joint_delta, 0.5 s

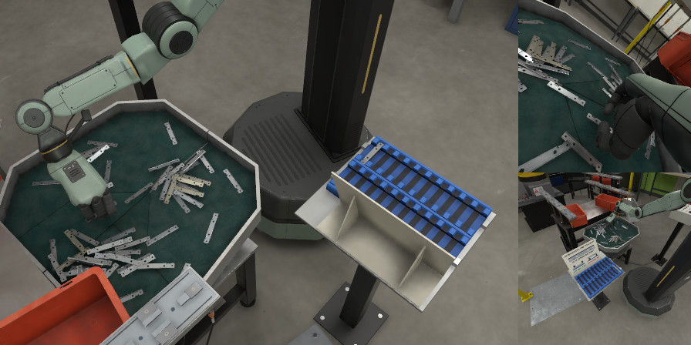R joints -8 47 38 38 -90 -97, 682 209 16, -1 3 -100, -23 97 3, 5, tips 22 39 129, 24 74 131, 7 52 90, -13 48 80. Torso joints 452. Base. Camera 620 923 1010, -26 -52 -81, -89 45 -1

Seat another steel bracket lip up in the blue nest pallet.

R501513438505539466501t500500500i500499500m500500500r500500500 B500500500
